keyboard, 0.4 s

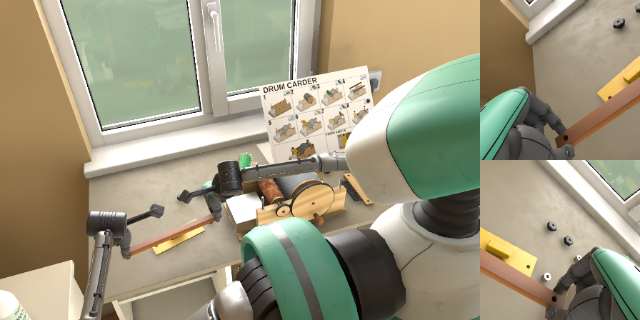R -104 709 720, 1 100 0, -43 1 90, 4, tips 16 33 124, 17 60 126, 7 45 63, -10 43 55, -22 42 50. L -319 708 601, -1 100 -1, 45 0 -89, 4, tips 16 -34 124, 16 -62 125, 6 -45 62, -10 -43 56, -22 -42 50. Base. Camera 1655, -3 59 80, 100 5 0

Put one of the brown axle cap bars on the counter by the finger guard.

R> a4 f57 w2 q1 x4 L> a4 f57 s2 q1 x4
